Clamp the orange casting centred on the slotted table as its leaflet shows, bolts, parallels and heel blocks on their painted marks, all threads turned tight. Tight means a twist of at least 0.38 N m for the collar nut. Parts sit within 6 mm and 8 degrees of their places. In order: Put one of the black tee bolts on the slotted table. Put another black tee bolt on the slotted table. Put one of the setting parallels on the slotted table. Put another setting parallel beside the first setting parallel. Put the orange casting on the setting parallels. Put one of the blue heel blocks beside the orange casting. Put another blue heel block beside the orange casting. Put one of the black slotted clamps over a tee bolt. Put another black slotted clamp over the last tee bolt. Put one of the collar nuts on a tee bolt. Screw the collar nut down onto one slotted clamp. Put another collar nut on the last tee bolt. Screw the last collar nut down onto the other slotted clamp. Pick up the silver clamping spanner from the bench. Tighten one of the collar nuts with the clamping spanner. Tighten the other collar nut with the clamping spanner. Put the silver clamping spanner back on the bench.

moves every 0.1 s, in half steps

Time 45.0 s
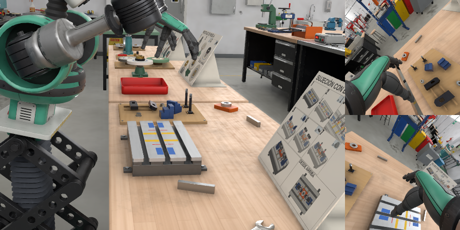C516 R505545584501600499600499501096t515488623i521606624m504606625r487607622l472604602e480508499 L487550665499600500400499499096t515512623i521394624m504394625r487393622l472396602e405556690

hold
Lm500502500
Li498500500m500519499r500511501l500502501
Li496500500m500544485r500542494l502524507
Li495500500m502556462r502564467l506554496
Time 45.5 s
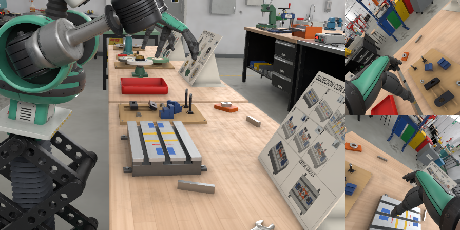C516 R505545584501600500600499501096t515488623i521606624m504606625r487607622l472604602e480508499 L487550665499600499400499499093t515512623i519394624m504414623r487408622l472401605e405556690

Li496500500m502543456r503553447l507562468
Lm502520467r502525452l504540454
Lr501504475l502513464
Lm500501493
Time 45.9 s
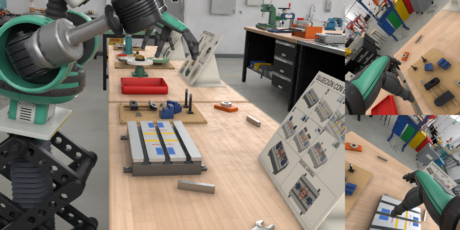C516 R505545584501600500600499501096t515488623i521606624m504606625r487607622l472604602e480508499 L487550665499600499400499499071t515512623i515395624m506457578r490460568l478461564e405556690

Li500503501m500500495r500500497l501500494
R501500494 L504500498500504500500t500494501i500511501r500500498
R502500482 L509500495498510502500t500489501i500516501m500500499
R503500461 L521498487496524502500t500488501i500514500
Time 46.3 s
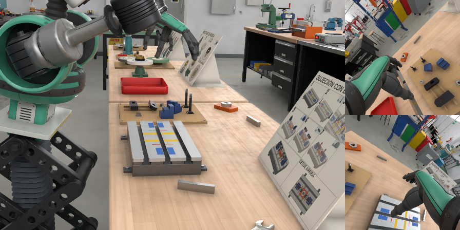C516 R505545581501600499600499501096t515488623i521606624m504606625r487607622l472604602e480508497 L488550664498600499400498504057t515504624i515408625m506457574r490460566l479461560e406555691

R506498437 L534498480495540505500t500487500i500512500
R510498414 L547500472493554507500t500487500i500513500
R511498396 L556500467491562507500t500487500i500513500
R512500388 L560500464489566507500t500487500i500512500
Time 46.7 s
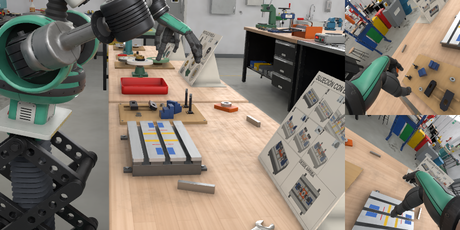C516 R507545564501600500600499501096t515488623i521606624m504606625r487607622l472604602e476511482 L498550658492600495409495541034t515489624i515423625m506457575r490460566l479461560e412547692

R512500384 L560498464489568507500t500489500i500512500
R512500386 L560500462489568507500t500490500i500506500
R512498386 L560500462489568507500t500491500i500504500
R512498386 L560504462489568507500t500498500i499500500
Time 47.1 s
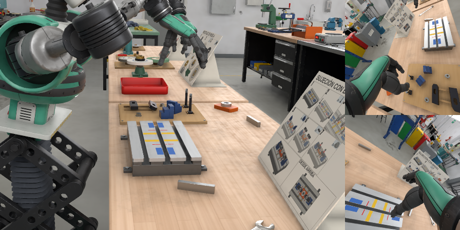C516 R509545541501600500600499501096t515488623i521606624m504606625r487607622l472604602e466517462 L509550651483598493438495579018t515477624i516431625m506457574r490460566l479461560e425528691

R512498386 L560508462489568509500t501491498i501513497m500500498r500499499l500499498e605426457
R512500386 L558526465489564507500t500499500i500502500m500499500r500499500l500500499
R512500386 L554548467491558507500t500497500i500501500
R512500386e416528444 L539570475493544505500t500493499i500505499m501500500
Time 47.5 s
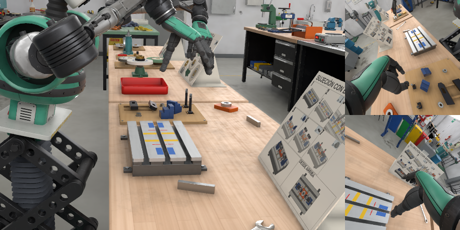C516 R511545518501600500600499501096t515488623i521606624m504606625r487607622l472604602e451525447 L520556645475597496477499597014t515474624i516435625m506456574r490459566l479461559e446517682

R510498386 L520586485496524502500t502478494i503520493m500500497r500500497l501499498
R510498386500500500500 L506594497498508498500t500498500i500501500m500501500r500501500l501500500
R508498388 L498592502t499506502i499491503l500500501
R510498388 L498582502m500500502r500500502
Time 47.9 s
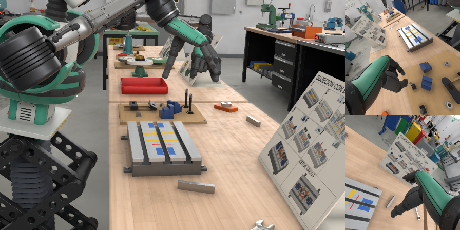C516 R512545498500600500600500501096t515488623i521606624m504606625r487607622l472604602e435530439 L521572644474597496484500599003t516467623i516440624m506457573r490460565l479461559e452521679

R512498386 L500568500
R513500390 L502548500500500500500i499498500
R510500400 L500530500
R508498416 L500514500
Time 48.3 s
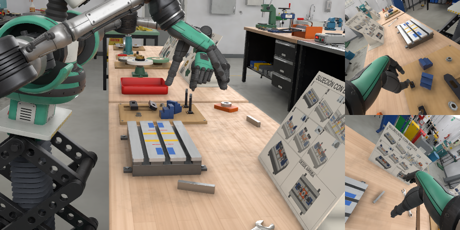C516 R515545474500600500600500501096t515488623i521606624m504606625r487607622l472604602e425534437 L521584643474597496484500599012t515473625i515434625m506456574r490460566l478461560e453524680

R506500433500500500500 L498506500
R504500451
R504500469 L500500500
R502498484
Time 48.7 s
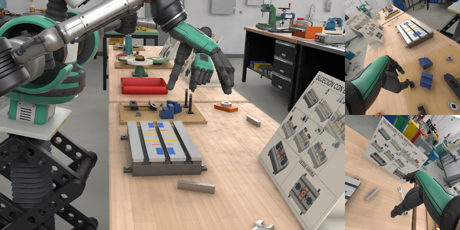C516 R516545465500600500600500501096t515488623i521606624m504606625r487607622l472604602e422535436 L521584643474597496483500599013t515473625i515434625m506456574r490460566l478461560e453525680

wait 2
R500500500
hold
L498502500
L498508502
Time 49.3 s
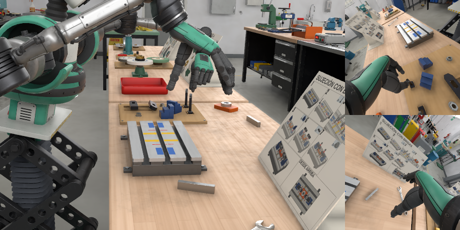C516 R516545464500600500600500501096t515488623i521606624m504606625r487607622l472604602e421535436 L521584643474597496483500599013t515473625i515434625m506456574r490460566l478461560e453525680

L497516504500502500500
L495530505
L494542503500502500500
L496550502
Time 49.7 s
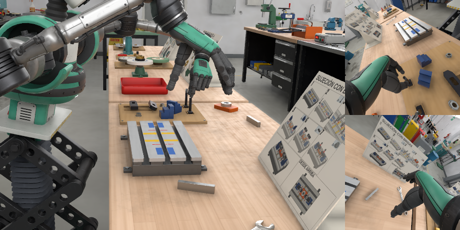C516 R516545464500600500600500501096t515488623i521606624m504606625r487607622l472604602e421535436 L520590644474597496485500599013t515473625i515434625m506456574r490460566l478461560e453526680

L500548500
L500542500
L500534500
L500522500
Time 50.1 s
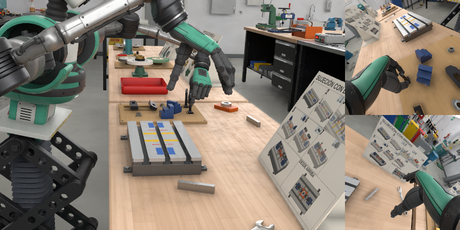C516 R516545464500600500600500501096t515488623i521606624m504606625r487607622l472604602e421535436 L520599644474597496485500599013t515473625i515434625m506456574r490460566l478461560e455529680

L500514500
hold
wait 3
Lt500498500i500501500
Lt500494500i500505500
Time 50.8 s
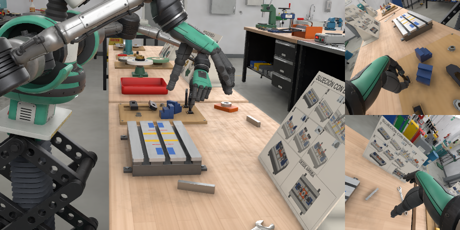C516 R516545464500600500600500501096t515488623i521606624m504606625r487607622l472604602e421535436 L521600644474597496485500599012t515473625i515434625m506456574r490460566l478461560e455530679

Lt500494500
Lt500494500i501506500
Lt500495500i501506500
Lt500495500i501506500
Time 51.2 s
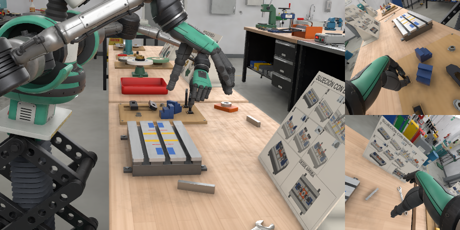C516 R516545464500600500600500501096t515488623i521606624m504606625r487607622l472604602e421535436 L521600644474597496485500599002t515466625i516441626m506456574r490460566l478461560e455530679

Lt500495500i500506500
Lt500498499i500502499
Lt501494498i501506498m500500499r500500499l501500499
Lt501489496i502510496m500500497r500500497l501500497
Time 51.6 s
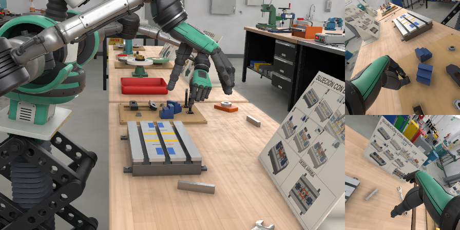C516 R516545464500600500600500501096t515488623i521606624m504606625r487607622l472604602e421535436 L521600644474597496485500599000t515465625i516443626m506456574r490460566l479461560e455530679

Lt501488496i502512496
Lm500500497r500500497
Lt501488496m500500497r500500497l501500497
Lm500500497
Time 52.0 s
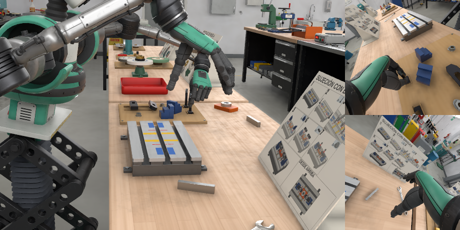C516 R516545464500600500600500501096t515488623i521606624m504606625r487607622l472604602e421535436 L521600644474597496485500599000t515463624i516444626m506456570r490460562l479461557e455530679

Lm500500497r500500497
Lm500500497r500500497l500500498
L498496500
L498488500i502512495m500500497r500499497l500499498
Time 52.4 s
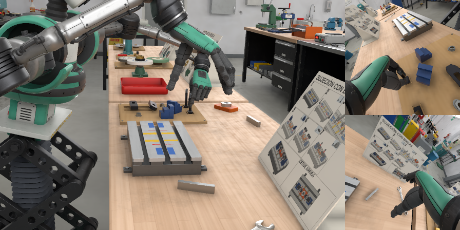C516 R516545464500600500600500501096t515488623i521606624m504606625r487607622l472604602e421535436 L520600644474597496485500599000t515463624i516443626m506456567r490460559l479461553e455530679

L500476500
L500454500
L500434498i502512496m500499498r499499499l500499499
L498422496
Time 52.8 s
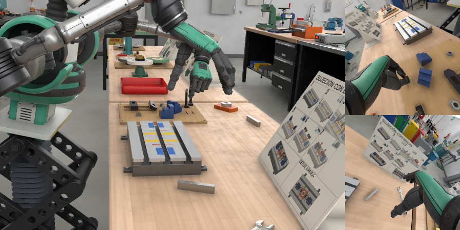C516 R516545464500600500600500501096t515488623i521606624m504606625r487607622l472604602e421535436 L520592644475597496485500599000t515463624i516444625m507456565r490459557l479460552e453527680

L493420491
L483426476m500500499r500499499l500499499
L473438457
L459460432
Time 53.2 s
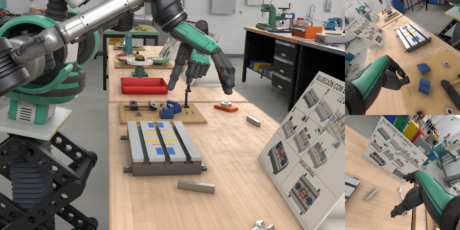C516 R516545464500600500600500501096t515488623i521606624m504606625r487607622l472604602e421535436 L517577638475597496485500599000t515463624i516444626m507455563r490458556l478458551e449523681

L449480416
L442494408
L442498406
L442498406
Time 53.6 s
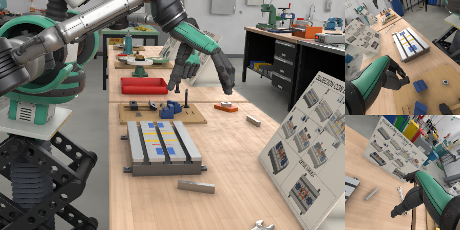C516 R516545464500600500600500501096t515488623i521606624m504606625r487607622l472604602e421535436 L506575620475597497485500599000t515463624i516444626m507455563r490458556l478458551e445521683

L442500406
L442500406
L442502406
L444510408
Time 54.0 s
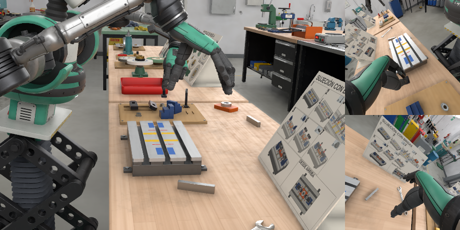C516 R516545464500600500600500501096t515488623i521606624m504606625r487607622l472604602e422535436 L494575601475597497485499599000t515463624i516444626m507455563r490458556l478458551e445519683

L449524416
L460544436
L475560459
L487564479
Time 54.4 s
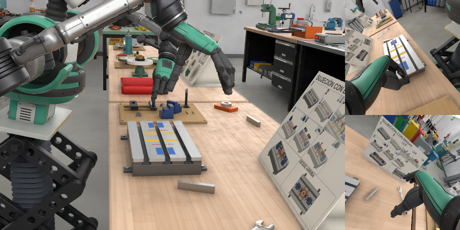C516 R516545464500600500600500501096t515488623i521606624m504606625r487607622l472604602e422535436 L487584589474597497485499599000t514463624i516444626m507455563r490458556l478458551e449517680

L495554493
L500534500
L500520500
L500508500
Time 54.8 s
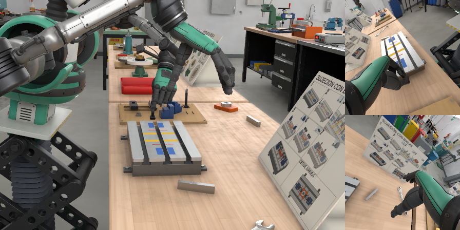C516 R516545464500600500600500501096t515488623i521606624m504606625r487607622l472604602e421535436 L487591589474597496485500599000t514463624i516444626m507455563r490458556l478458551e452519679

L500504500t503489497r500499500
hold
hold
hold
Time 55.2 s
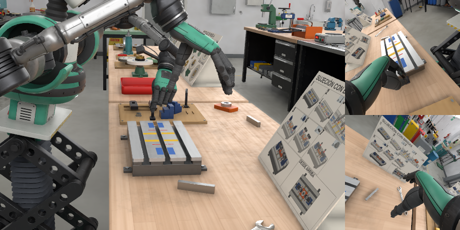C516 R516545464500600500600500501096t515488623i521606624m504606625r487607622l472604602e421535436 L487591589474597496485500599000t515464625i516444626m507455563r490457556l478458551e452519679

hold
hold
L500502498
L500504498498498500500
L501508496498496500500
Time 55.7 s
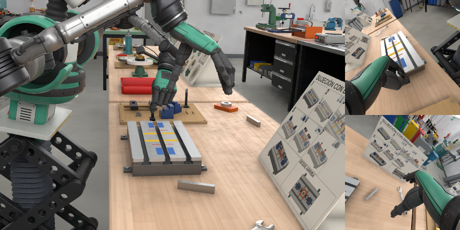C516 R516545464500600500600500501096t515488623i521606624m504606625r487607622l472604602e421535436 L487592589474597495484501599000t515464625i516444626m507455563r490457556l478458551e452520679

L503510494498496500500
L503510492498496500500
L501508492498496500500
L501506492
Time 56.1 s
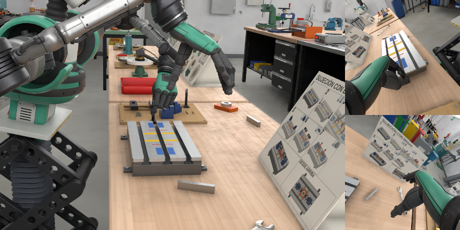C516 R516545464500600500600500501096t515488623i521606624m504606625r487607622l472604602e421535436 L487594587474596494481502598000t515464625i516444626m507455563r490457556l478458551e453520678

L501504494
L501502494
hold
hold
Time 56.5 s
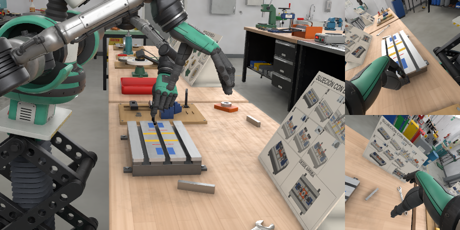C516 R516545464500600500600500501096t515488623i521606624m504606625r487607622l472604602e421535436 L488595586474596493481502598000t515464625i516444626m507455563r490457556l478458551e454520678

L500498500
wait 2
L500498498500498500500
L501498496
L501498494
hold
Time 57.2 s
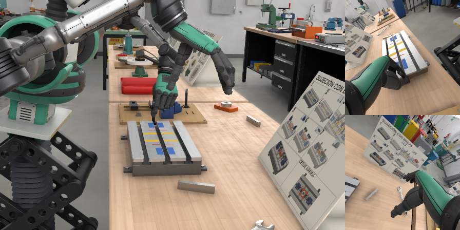C516 R516545464500600500600500501096t515488623i521606624m504606625r487607622l472604602e421535436 L488594585474596493480502598000t515464625i516444626m507455563r490457556l478458551e455520677

L501500496
L501500496
Lt501488496
L500500496
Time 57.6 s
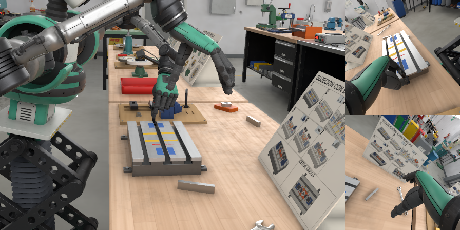C516 R516545464500600500600500501096t515488623i521606624m504606625r487607622l472604602e421535436 L488595585474596493480502598000t515464625i516444626m507455563r490457556l478458551e455519677

L499500494
L501500492
L501498492
L501498490
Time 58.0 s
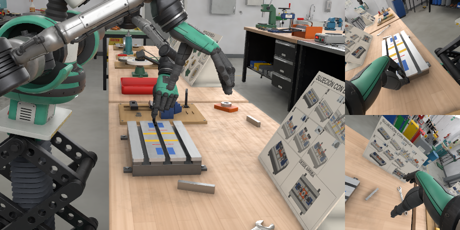C516 R516545464500600500600500501096t515488623i521606624m504606625r487607622l472604602e421535436 L488595583474596493480502598000t515463624i516444626m507455563r490457556l478458551e456519676

L501498492
hold
hold
hold
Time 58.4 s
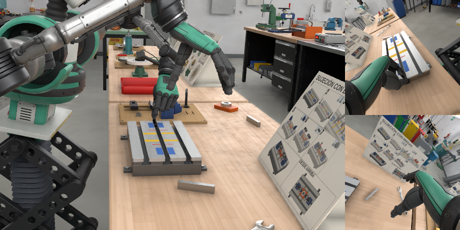C516 R516545464500600500600500501096t515488623i521606624m504606625r487607622l472604602e421535436 L489595582474596493480502598000t515463624i516444626m507455563r490457556l478458551e457519675

hold
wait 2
L498496500
hold
hold
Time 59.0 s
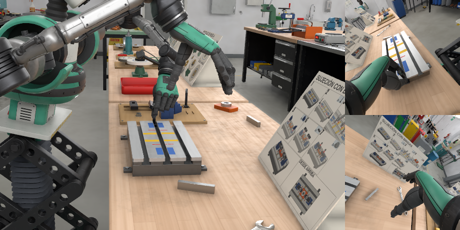C516 R516545464500600500600500501096t515488623i521606624m504606625r487607622l472604602e421535436 L488595582474596493480502598000t515463624i516444626m507455563r490457556l478458551e457519675

hold
L500498496
L501498492
L502498484
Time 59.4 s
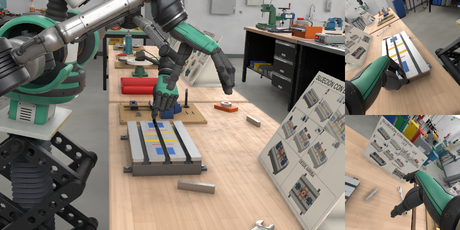C516 R516545464500600500600500501096t515488623i521606624m504606625r487607622l472604602e421535436 L489595582474596493480502598000t515463624i516444626m507455563r490457556l478458551e458519675

L501498478
L503498473
L503498471
L504496469
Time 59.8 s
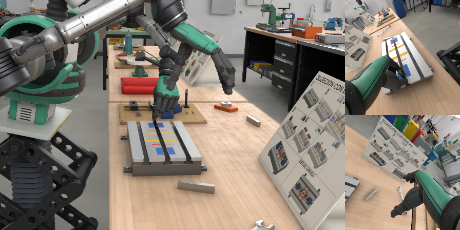C516 R516545464500600500600500501096t515488623i521606624m504606625r487607622l472604602e421535436 L489595578474596493480502598000t515463624i516444626m507455563r490457556l478458551e461517671

L504496467
L505496459
L506498451
L507498443
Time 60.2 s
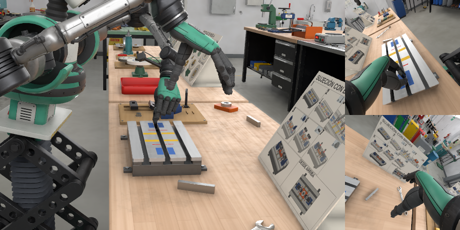C516 R516545464500600500600500501096t515488623i521606624m504606625r487607622l472604602e421535436 L490595569474596494480501598000t514464624i516444626m507455563r490457556l478458551e467516665

L509496438
L508496437
L508496435498500500500e535518457
L506496433e535566475
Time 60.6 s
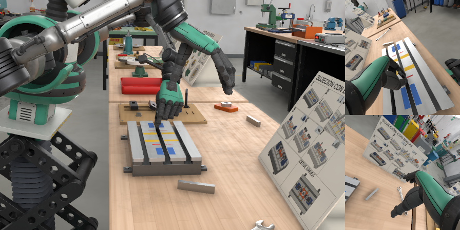C516 R516545464500600500600500501096t515488623i521606624m504606625r487607622l472604602e421535436 L492595557474596494481501598000t514464624i516444626m507455563r490457556l478458551e474516654

L504494449e527580493
L503496475t504488496e512548501
Lt500492497e502514502
hold
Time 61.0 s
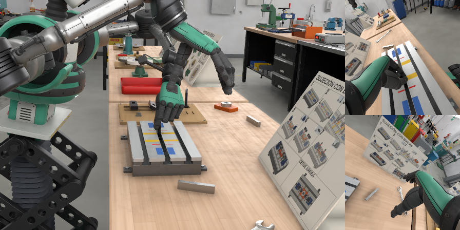C516 R515545464500600500600500501096t515488623i521606624m504606625r487607622l472604602e421535436 L493594550474596494480501598000t517460624i517450624m507455563r490457556l478458551e477526653

L504498501
hold
L504496501t499493498i500503499m500500501l500500501
L502486502t499501499i499495500m500502503r500501504l501502502
L502470502t498509501i498487502m500500506r500503508l501502505e494476501
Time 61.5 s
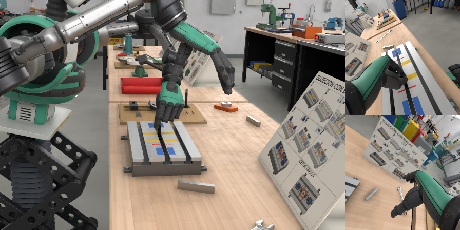C516 R516545464500600500600500501096t515488623i521606624m504606625r487607622l472604602e421535436 L493594550474596493480501598000t517460624i517450624m507456564r490457557l478459552e477526653

L502450502t498513501i498484502m500501506r500502506l501502507e490462501
L500440502t498513501i498486502m500500505e488456501
L498434500t499507500i499494500r500500502e488466503
L498434500t500502500i500498500m500500502r500500502l500500502
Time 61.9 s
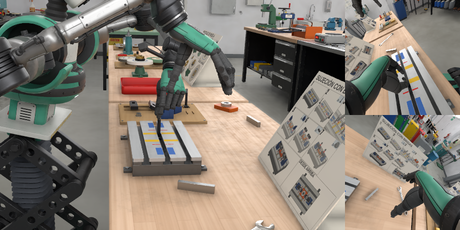C516 R516545464500600500600500501096t515488623i521606624m504606625r487607622l472604602e422535436 L493584550474596493480502598012t515473624i515434626m507456570r490459563l479461558e475519654

L500430500m500500502r500500502
L500438502m500500502r500500502
L498444502t500499500m500500502
L500456500m500500502
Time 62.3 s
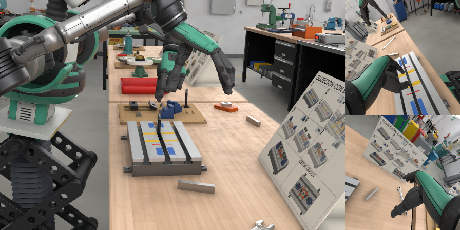C516 R516545464500600500600500501096t515488623i521606624m504606625r487607622l472604602e421535436 L493570550474596493480502598013t515473624i515433626m507456573r490460566l479461560e473514655

L500470500
L500484500
hold
L500498500
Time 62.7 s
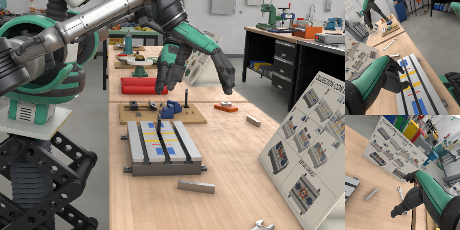C516 R516545464500600500600500501096t515488623i521606624m504606625r487607622l472604602e421535436 L493566550474596493480502598013t515473624i515433626m507457574r490460566l479461560e472513655

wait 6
L502500504500498500500
L505502511500496500500
L511504521502492498500
L516508528502490498500e484488516
